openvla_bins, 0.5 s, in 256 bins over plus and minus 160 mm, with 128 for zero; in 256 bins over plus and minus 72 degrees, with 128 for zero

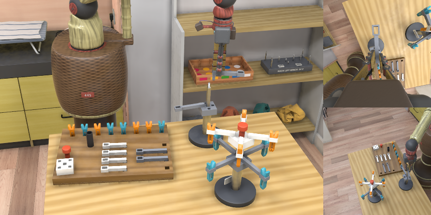R 209 -137 1595, 0 85 53, -7 53 -84, 11. Camera 1059, 0 -84 -54

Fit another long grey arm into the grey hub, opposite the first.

134 170 162 129 106 114 12
